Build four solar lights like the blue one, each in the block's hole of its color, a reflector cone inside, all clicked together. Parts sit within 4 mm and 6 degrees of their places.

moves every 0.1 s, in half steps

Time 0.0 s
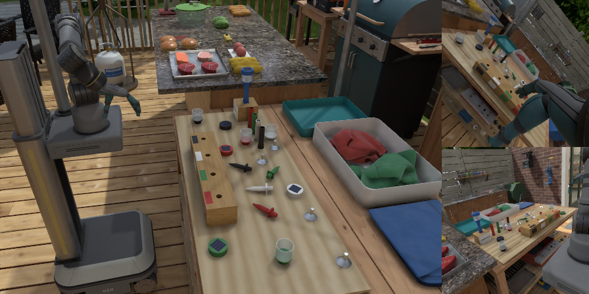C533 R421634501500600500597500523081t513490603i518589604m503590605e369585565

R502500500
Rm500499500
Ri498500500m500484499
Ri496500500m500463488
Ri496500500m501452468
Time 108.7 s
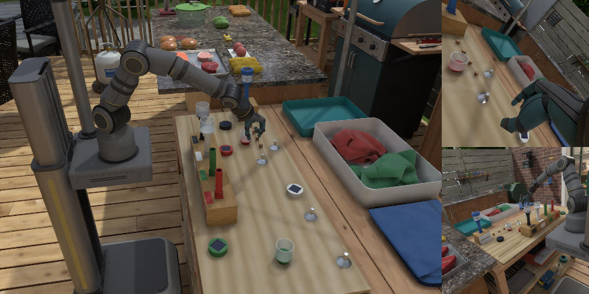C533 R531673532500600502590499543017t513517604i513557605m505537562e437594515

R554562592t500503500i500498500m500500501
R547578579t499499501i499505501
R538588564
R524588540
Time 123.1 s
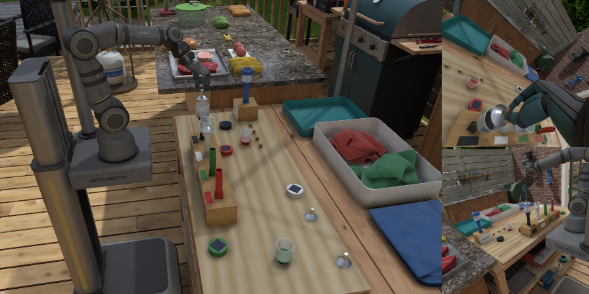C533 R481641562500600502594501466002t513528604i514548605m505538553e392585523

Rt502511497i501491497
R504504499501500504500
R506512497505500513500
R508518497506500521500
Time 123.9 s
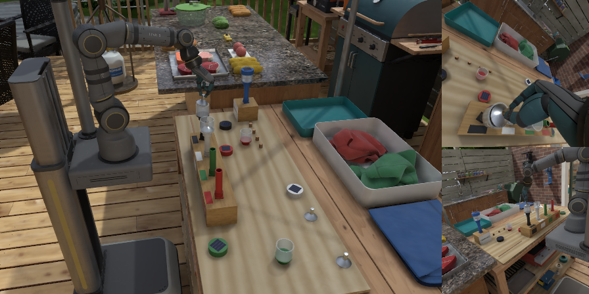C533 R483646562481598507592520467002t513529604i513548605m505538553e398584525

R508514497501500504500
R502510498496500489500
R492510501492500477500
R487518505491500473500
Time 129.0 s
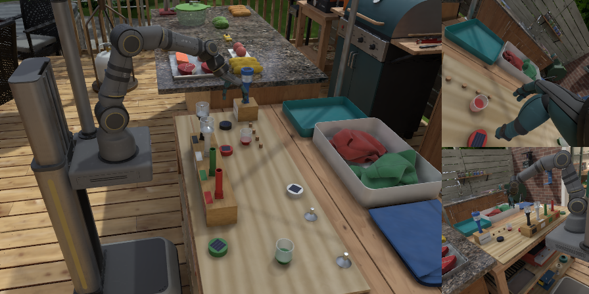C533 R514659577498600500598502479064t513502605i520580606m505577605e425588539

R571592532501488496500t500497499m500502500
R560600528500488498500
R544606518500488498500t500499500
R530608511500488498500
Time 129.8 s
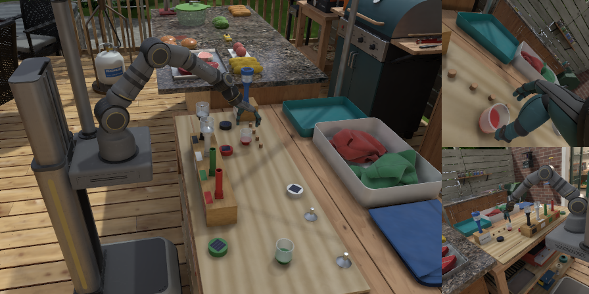C533 R527690583500600500600500491067t512500604i520579605m505579605e443602550

hold
hold
hold
R502498498500498500500
R502514498t500505500i500495500m500495500
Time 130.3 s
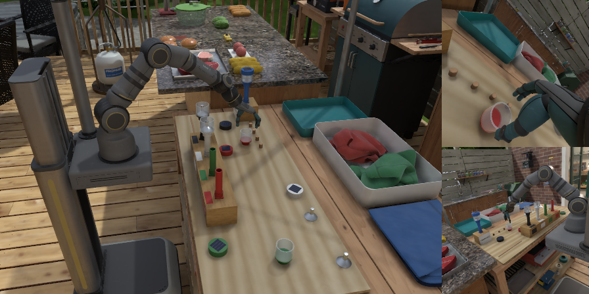C533 R527691583500600500600500491067t512500604i520579605m505579605e443602550

R500544498
R498560500t500505500m500495500
R500554498t500505500i500495500m500495500
R500532498t500505500i500495500m500495500
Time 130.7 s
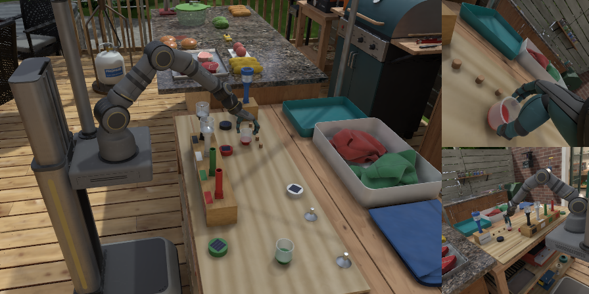C533 R527700583500600500600500492055t513506605i520573605m505572605e445605553

R500514498m500495500
Rt500504500i500495500m500495500
Rt500504500i500495500m500495500
Rt500499500i500495500m500499500
Rt500508500i499497500m500497499
Rt501523497i499491499m500490498
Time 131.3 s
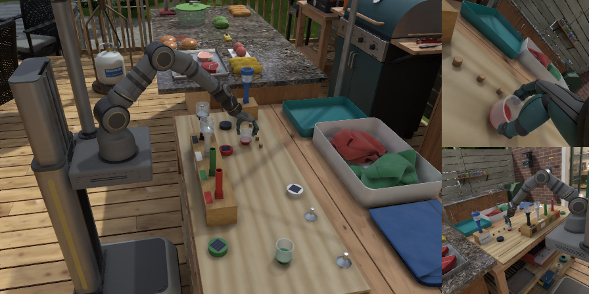C533 R527701583500600500600500492048t512507605i520567606m505568605e446606554

Rt503537490i498485497m500484495
Rt504538488i498482496m500482494
Rt504539488i498480496m499480494
Ri498479496
hold
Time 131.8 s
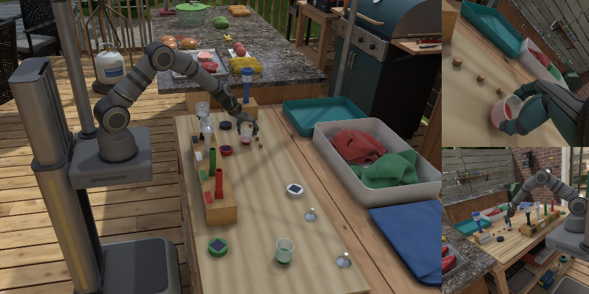C533 R527701583500600500600500492044t513511605i521567605m505567605e446606554

hold
hold
R500470498
R500440498
R500402498
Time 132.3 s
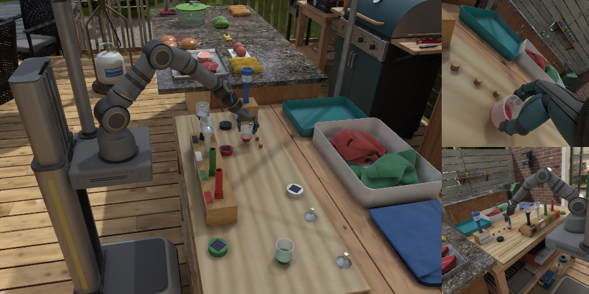C533 R527695583500600500600500492044t513511605i521567605m504567605e444604552

R498382498500498500500
R497368492500496500500
R494366481500494500500
R491368465500494500500
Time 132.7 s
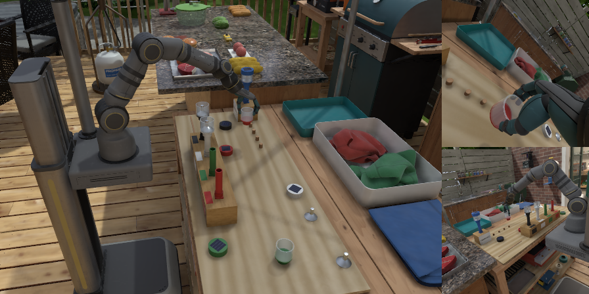C533 R526675582500600500600500494044t513511605i521567605m504567605e438596545

R486376448500494500500
R483386430500492500500
R478398415500492502500
R476410401500492502500
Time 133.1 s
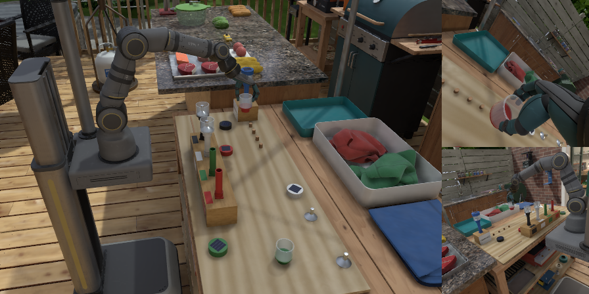C533 R523652569500600500600500499044t513511605i521567605m504567605e428589536

R472422391500492500500
R470436383500494500500
R469446378498494500500
R468456374498494502500
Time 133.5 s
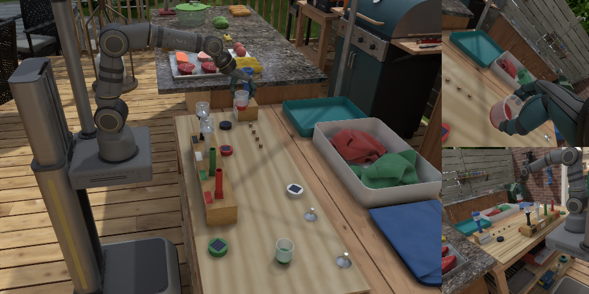C533 R518642551501600500600499502044t513511605i521567605m504567605e416585530

R468462372498492502500
R466472370500492500500
R465478368500492500500
R465486368500492500500
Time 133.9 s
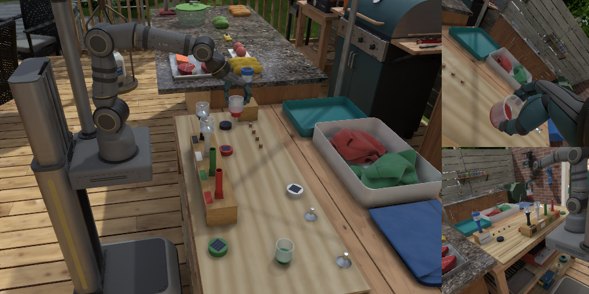C533 R511636525501600500600499507044t513511605i521567605m504567605e408584528

R467490368498492500500
R467496368498492500500
R467502366498492500500
R465510366500492502500
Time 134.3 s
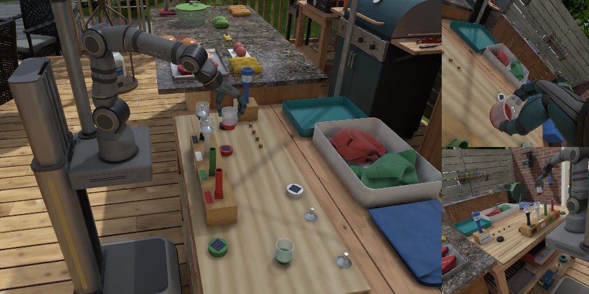C533 R506635504501600500599499512044t513511605i521567605m504567605e407584526

R467516368500494502500
R468524372498494500500
R470534380498494500500
R477548407498494500500t503538487i497479495m501481494
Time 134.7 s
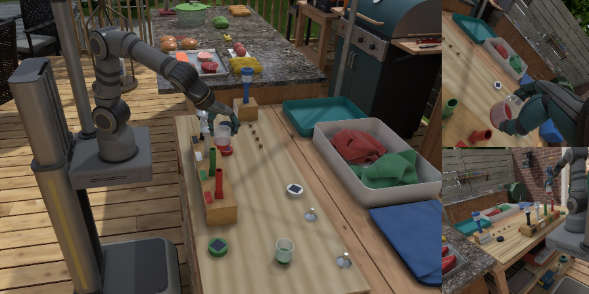C533 R499640479500600500599500516044t513511605i521567605m504567605e413585522

R484552438500494500500
R493540471
hold
hold
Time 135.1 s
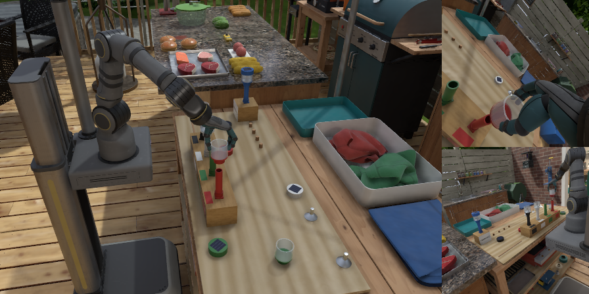C533 R497646473500600500598500518044t512511604i520567605m505567605e417586519

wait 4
R502500502
hold
hold
hold
R508512501498500509500
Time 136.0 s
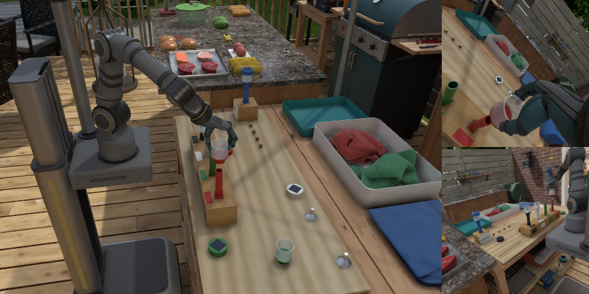C533 R498646473500600500598500518044t512511604i520567605m505567605e417586519

R513526504495500517500
R519538505494500523500
R517540505494502523500
R517534503496502523500
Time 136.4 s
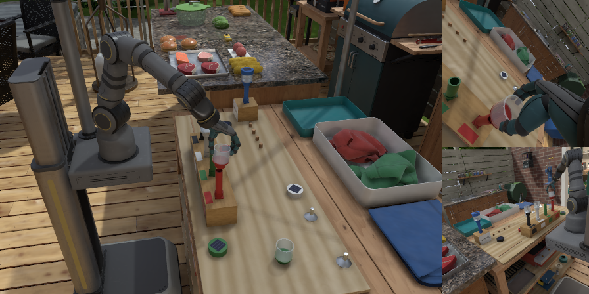C533 R500652474488599497598512518044t512511604i520567605m505567605e422587518

R513526502496502521500
R504516501497500515500
R496508501
R489502498
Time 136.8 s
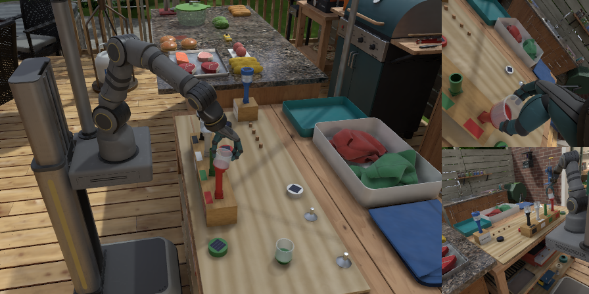C533 R500656474479598495596522517044t512511604i520567605m505567605e426589518

R489502498502500498500
R485502497504500487500
R483502497505500475500
R485502497504500469500
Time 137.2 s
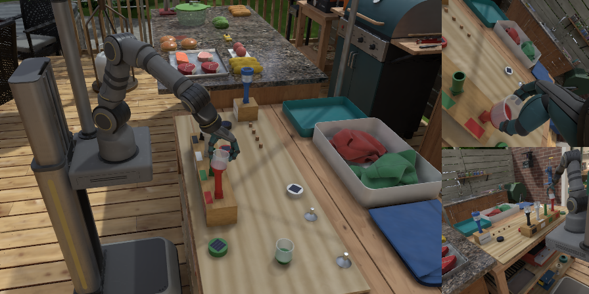C533 R498656474485599497597515517044t512511604i520567605m505567605e423587518

R489508498505500471500
R496512499503500481500
R500518500
R502520500
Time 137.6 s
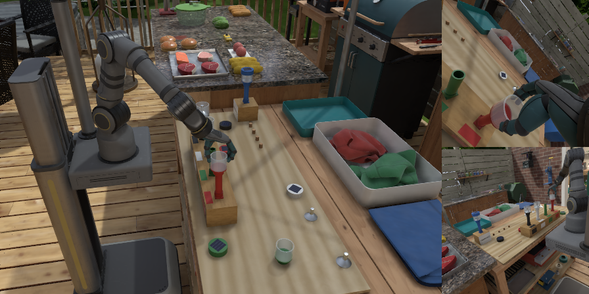C533 R497658474499600499598501517044t512511604i520567605m505567605e419586518

R502522500
R500524500
R500528500
R500528500i498481496
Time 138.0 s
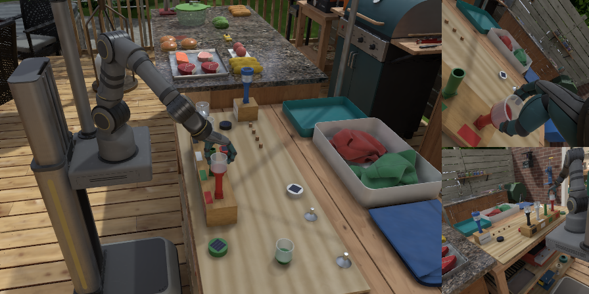C533 R497659473500600498599500517044t512510604i520566605m505566605e420586518

hold
hold
hold
R500512500t502521497i499490499m500490498
R500500500t501500500i499500500m500499500
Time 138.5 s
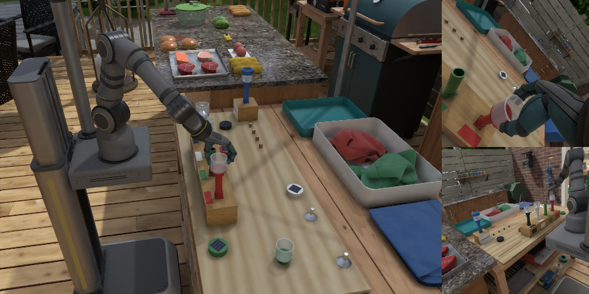C533 R497660474500600498599500517045t512509604i521566605m505566605e420587518

R500498500t500499500i500501500m500501500
R502492500t500499500i500502500m500501500
R502470502t500499500i500502500m500502500
R511446504t500498500i500503500m500502500
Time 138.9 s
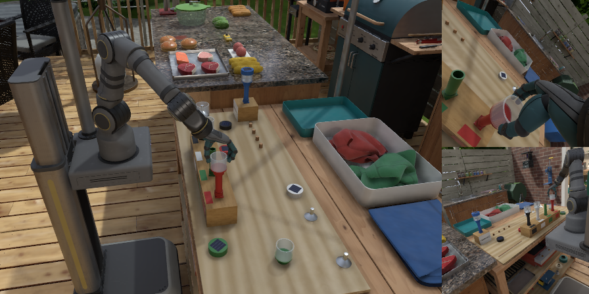C533 R497658474499600499598501517049t512507604i521568605m505568605e419586518

R544440518500504500500t500493499i500508500m500509500
R583452533500508500500t501490499i499512500m500513500
R614474544502510500500t501490500i499512500m500513500
R627492548502510500500t501494500i499507500m500507500
